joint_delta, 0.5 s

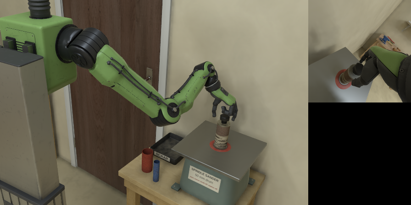R joints 24 38 84 -98 68, 512 -516 382, 0 0 -100, 15 -99 0, 43, tips 15 7 125, 15 86 126, 6 44 74, -10 40 66. Torso joints 893. Base. Camera -687 -791 1057, 79 40 -46, 47 -88 4

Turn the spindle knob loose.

R503474524530421499t500501500i500500500m500500500r500500500 B500500500
